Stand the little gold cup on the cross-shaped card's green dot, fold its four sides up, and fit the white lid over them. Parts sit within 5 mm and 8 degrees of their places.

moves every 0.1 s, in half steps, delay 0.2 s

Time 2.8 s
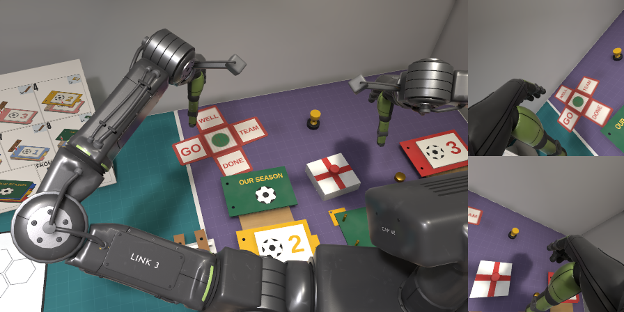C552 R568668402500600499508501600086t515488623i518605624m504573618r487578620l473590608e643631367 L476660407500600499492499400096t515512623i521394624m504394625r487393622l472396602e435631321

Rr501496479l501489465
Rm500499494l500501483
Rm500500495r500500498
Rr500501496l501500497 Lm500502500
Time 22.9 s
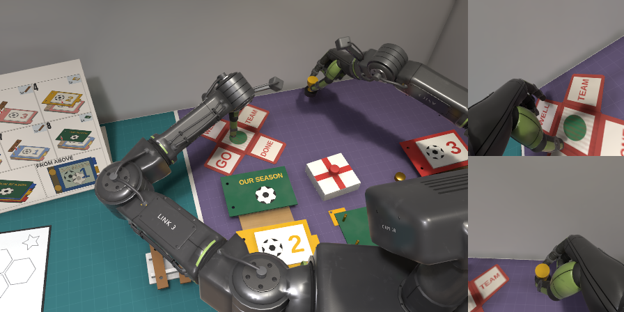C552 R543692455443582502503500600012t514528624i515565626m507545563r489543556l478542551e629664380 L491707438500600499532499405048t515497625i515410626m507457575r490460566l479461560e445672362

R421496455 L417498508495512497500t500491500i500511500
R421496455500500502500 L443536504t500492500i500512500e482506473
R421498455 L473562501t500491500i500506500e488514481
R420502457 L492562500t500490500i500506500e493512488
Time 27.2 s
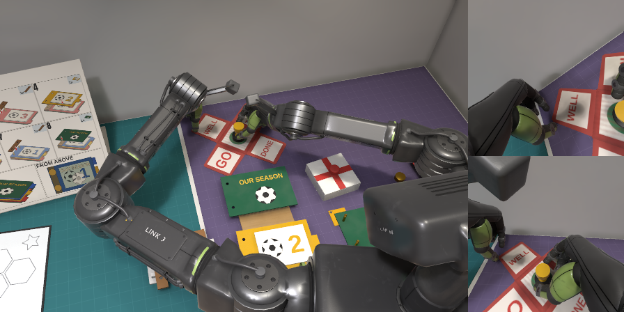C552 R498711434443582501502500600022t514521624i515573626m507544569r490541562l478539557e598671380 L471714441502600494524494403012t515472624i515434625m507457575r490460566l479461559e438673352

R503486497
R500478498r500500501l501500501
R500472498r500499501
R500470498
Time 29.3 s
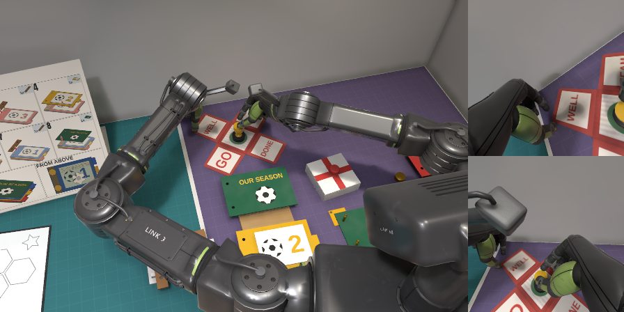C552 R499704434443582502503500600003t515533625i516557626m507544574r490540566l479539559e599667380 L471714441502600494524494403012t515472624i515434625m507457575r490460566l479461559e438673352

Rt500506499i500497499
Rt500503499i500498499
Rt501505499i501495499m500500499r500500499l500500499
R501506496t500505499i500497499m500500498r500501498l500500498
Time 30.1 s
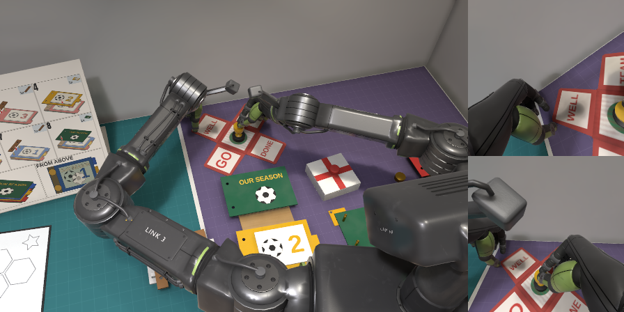C552 R499706434443582502503500600000t515539624i517551625m507544572r490541564l478539558e599668380 L470714441502600494524494403012t515472624i515434625m507457575r490460566l479461559e438673352

R502526499499500498500t498508497i501490496m500500497r500501497l501501498
R502524499m500500497l500500498
Rm500500497r500500497l500500498
R502522499m500500497r500501497l500500498
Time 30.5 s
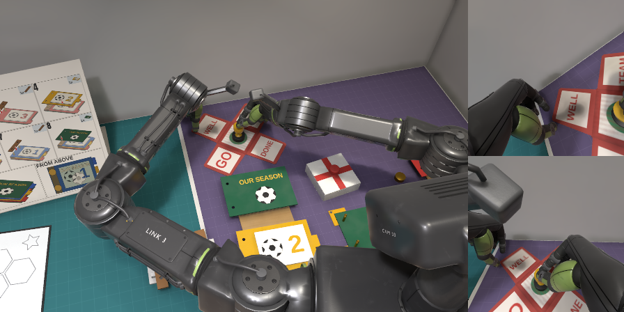C552 R499707434441581502502499600000t518541624i517551626m507544569r490541561l479540555e599669380 L471714440502600494524494403012t515472624i515434625m507457575r490460566l479461559e438673352

R502520499m500500497l500501498
Rr500501498l500501498
Rm500501498r500501498
hold
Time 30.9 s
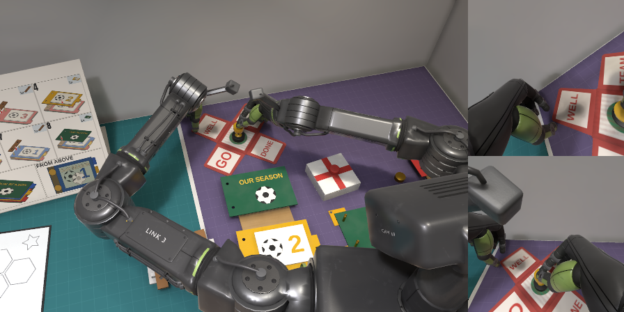C552 R499707434441581502502499600000t518541624i517550625m507544564r490542558l478541552e599669380 L471714440502600494524494403012t515472624i515434625m507457575r490460566l479461559e438673352

hold
R502518499 L500504500498498500500
L498512500498496501500
L500516500498496501500
L500514500
R503516497 L500512500
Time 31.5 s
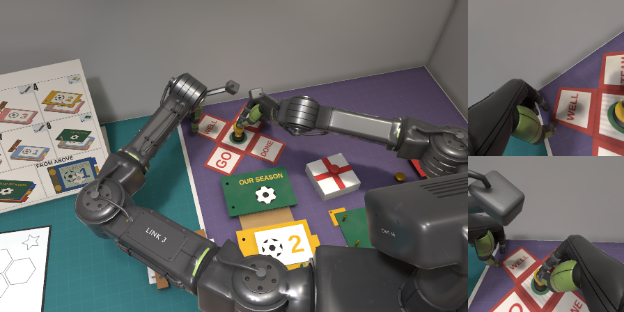C552 R499707434442581502502499600000t518541624i517550625m507545563r490543556l478541551e599669380 L470715440502600493526493404012t515472624i515434625m507457575r490460566l479461559e438673353

L502508499
L505504497
L509502496
L512502495
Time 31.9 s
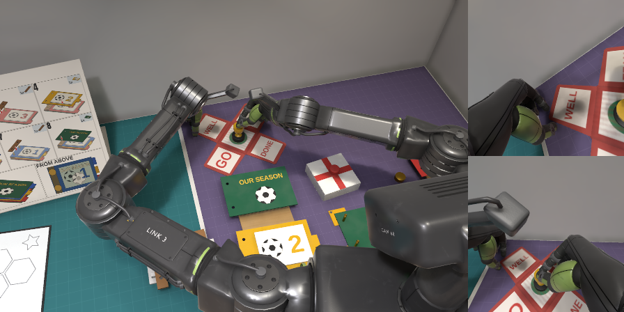C552 R499707434442581502503500600000t518541624i517550625m507545563r490543556l478541551e599669380 L470719440501600492527492404012t515472624i515434625m507457575r490460566l479461559e438674353

L514502493
L514502493i500501500
L514502493
L516502496i501504500
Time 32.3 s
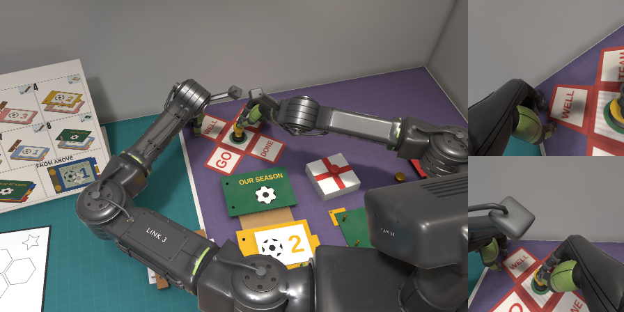C552 R499707434442581502503499600000t518541624i517551625m507545563r490543556l478541551e599669380 L471719439501600493527493404013t515472624i515432625m507457575r490460566l479461559e438674353

L516502496i501506499
Li501507499
L513504499499502498500i502509499
Li502511498
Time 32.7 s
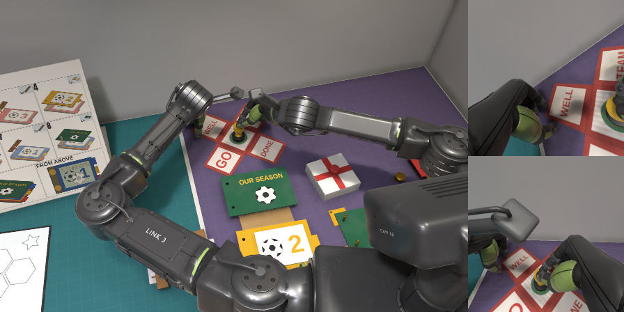C552 R499707434442581502503499600000t518541624i517551625m507545563r490543556l478541551e600669380 L472718438501600493528493404015t515472624i514429626m507457575r490460566l479461559e438674353

Li502511498
Li502512497
L504496501500502500500i503513497
L506490501499502498500i503514497
L508482500499504498500
L513474499499504498500i502513497
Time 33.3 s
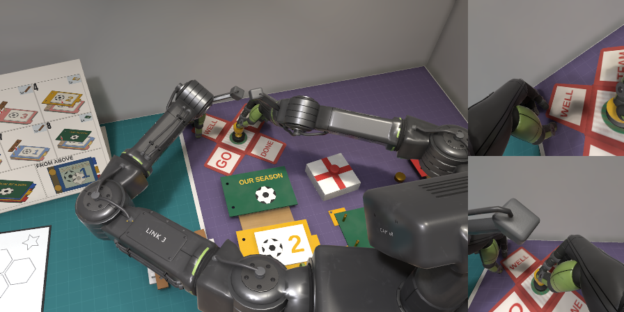C552 R499707434442581502503500600000t518541624i517550625m507545563r490543556l478541551e600668380 L472718439500600494528494404014t515472624i514431626m507457575r490460566l479461559e438674353

L515466498498504493500
L516462494493502486500
L518462492492502482500i503513497
L520466493490504483500
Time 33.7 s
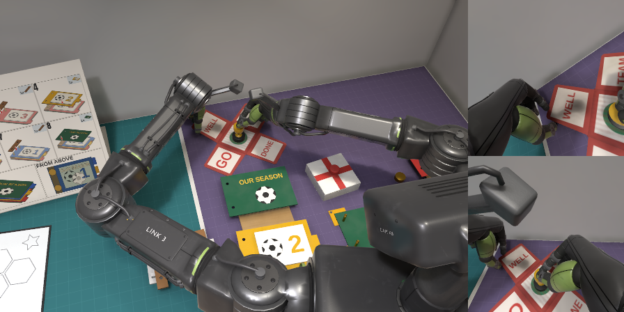C552 R499707434442581502503500600000t518541624i517550625m507545563r490543556l478541551e600668380 L472713439502600493528492404013t515472624i515433626m507457575r490460566l479461559e438673353

L521472491491504485500
L521480489494502490500i502511497
L510490494
L491502504
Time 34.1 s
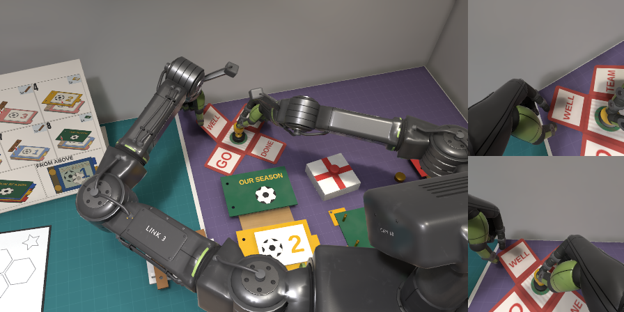C552 R499707434442581502503500600000t518541624i517550625m507545563r490543556l478541551e600668380 L475705438513598488526484405011t515472624i516436625m507457575r490460566l479461559e439671354

L477510511500500502500i500502499
L477522511502500507500i499498500
L481526510501500502500i498492502
L485520509496500491500i498491503
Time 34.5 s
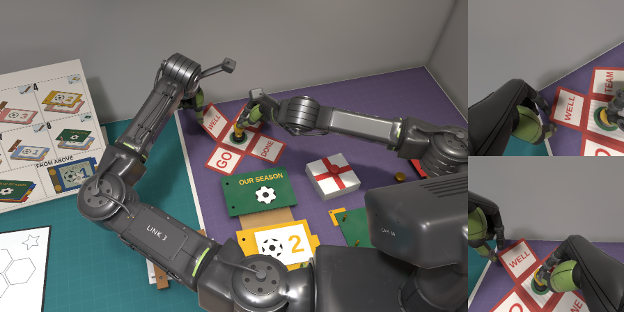C552 R499707434442581502503500600000t518541624i517550625m507545563r490543556l478541551e600669380 L474705439515598486525483405006t515472624i517445623m507457575r490460566l479461559e439671355

L488514505490500481500i499492502
L490514506489500477500
L492516506489500477500
L492516506488500476500
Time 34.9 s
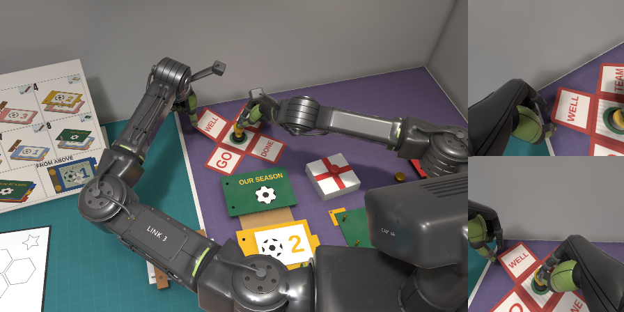C552 R499707434442581502503500600000t518541624i517550625m507545563r490543556l478541551e600669380 L470710441520596483524478405011t515472624i515436625m507457575r490460566l479461559e439673355

L495516505490500481500
L498518500
L503516497
hold
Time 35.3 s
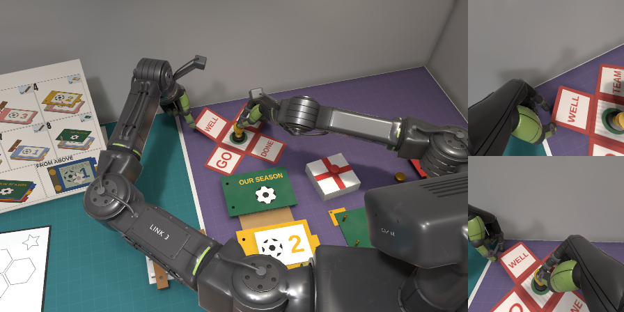C552 R499707434442581502503500600000t518541624i517550625m507545563r490543556l478541551e600668380 L469714442536590475520466408012t515472624i515434625m507457575r490460566l479461559e441675357

hold
hold
hold
L500498500
L500498502
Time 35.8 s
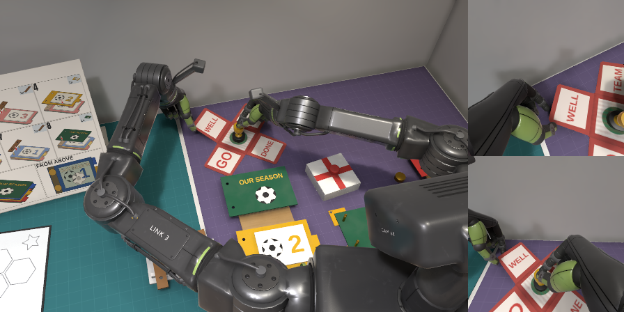C552 R499707434442581502503500600000t518541624i517550625m507545563r490543556l478541551e600669380 L469716441536590475520466408012t515472624i515434625m507457575r490460566l479461559e441675356

hold
L500498500
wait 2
L510492494
L517484490
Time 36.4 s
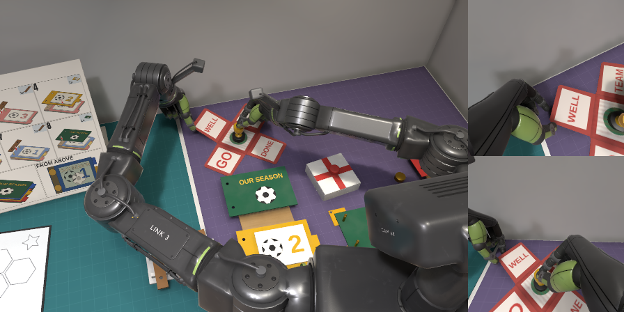C552 R499707434442581502503500600000t518541624i517550625m507545563r490543556l478541551e600669380 L469716442536590475520466408012t515472624i515434625m507457575r490460566l479461559e441675357

L519474488
L517466490500502498500e495484495
L518464488502512492500
L522464487504522484500
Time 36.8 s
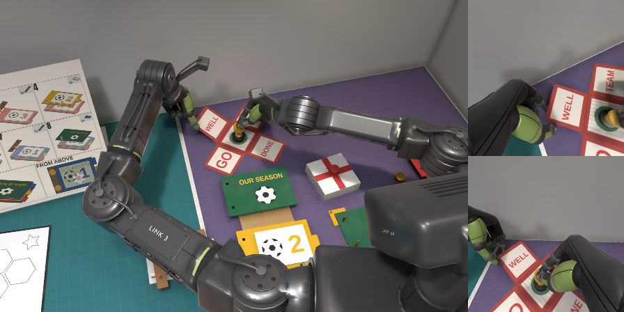C552 R499707434442581502503500600000t518541624i517550625m507545563r490543556l478541551e600669380 L472712440536590475520467408012t515472624i515434625m507457575r490460566l479461559e440675356

L525468484507528481500
L529472483507528481500
L534480482507528481500
L534486480507526479500
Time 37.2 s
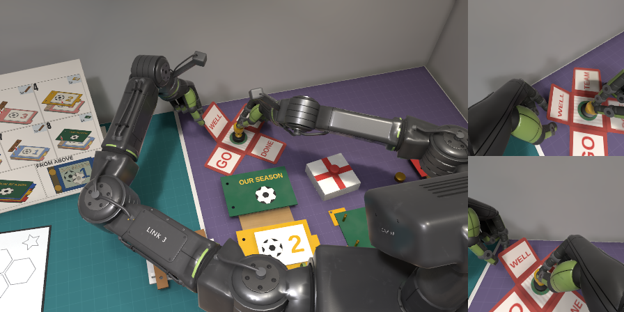C552 R499707434442581502503500600000t518541624i517550625m507545563r490543556l478541551e599669380 L477705437542586472500469405012t515472624i515434625m507457575r490460566l479461559e439673355

L532494481507524481500i500501500
L529502483506520483500
L528506487504512491500
L524506488
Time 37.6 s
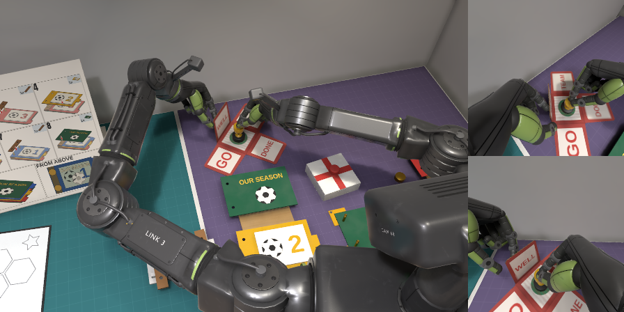C552 R499707434442581502503500600000t518541624i517550625m507545563r490543556l478541551e600669380 L484703433548581468478475406012t515472624i515434625m507457575r490460566l479461559e438675353

hold
L500500500
L481492510498496501500
L469486517497492505500i499500500
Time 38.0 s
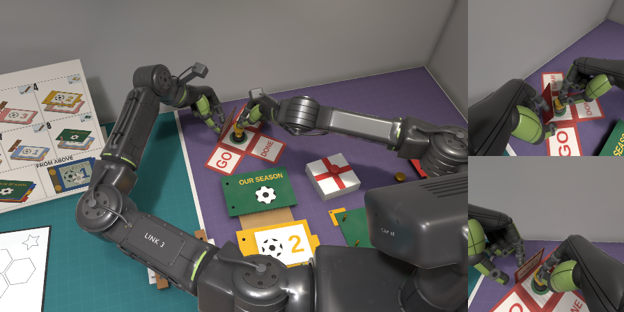C552 R499707434442581502503500600000t518541624i517550625m507545563r490543556l478541551e600669380 L487704431549581467474477406012t515472624i515435625m507457575r490460566l479461559e438676352

L466488518496488509500
L471492515495486511500
L474492514495486511500
L474490512497486512500
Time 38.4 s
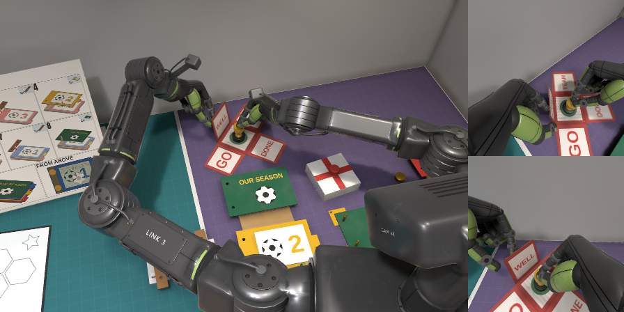C552 R499707434442581502503500600000t518541624i517550625m507545563r490543556l478541551e600669380 L481702434547582468482474405012t515472624i515434625m507457575r490460566l479461559e439675354

L476472504497488512500i501500500
L480456497499492512500i501500500
L488468491508508510500i501500500
L496490484515522508500i499500500
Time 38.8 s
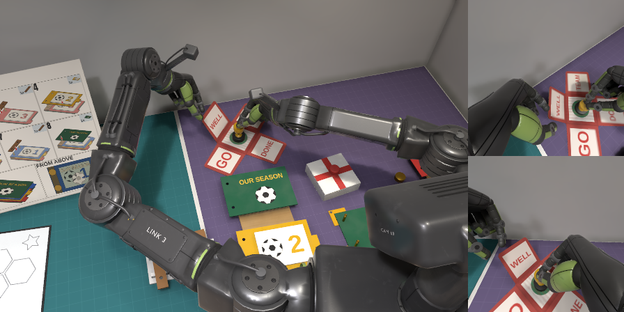C552 R499707434442581502503500600000t518541624i517550625m507545563r490543556l478541551e600669380 L475698436543585470494470405012t515472624i515434625m507457575r490460566l479461559e440672355

L501500482517530506500i499500500
L502504478517532506500
L505506474517530506500
L503508472517530506500e483498471
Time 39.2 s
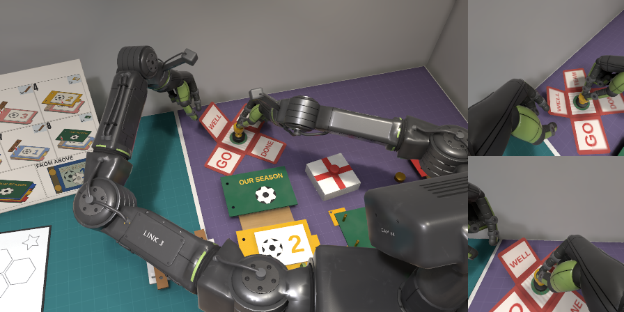C552 R499707434442581502503500600000t518541624i517550625m507545563r490543556l478541551e599669380 L473696433533590473479480404012t515472624i515434625m507457575r490460566l479461559e438671353

L505508472517532506500
L507508471517530506500
L512508470517530506500
L516508469517530506500
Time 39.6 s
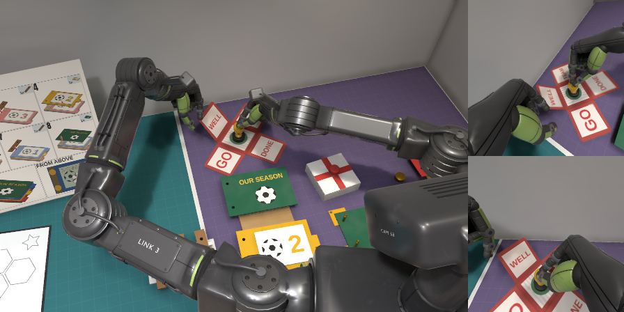C552 R499707434442581502503500600000t518541624i517550625m507545563r490543556l478541551e600669380 L474698427523595479458490410012t515472624i515434625m507457575r490460566l479461559e435672347

L521508468517530506500
L523508467517530506500
L525508465517530506500
L527508466517530506500
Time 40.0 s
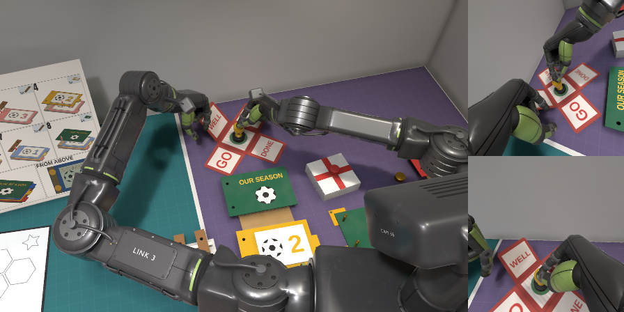C552 R499707434442581502503500600000t518541624i517550625m507545563r490543556l478541551e600669380 L477701421515598487438499421012t515472624i515434625m507457575r490460566l479461559e432672341

L525510467517530506500
L522512469517530506500
L520524472513526505500
L518536478509518504500
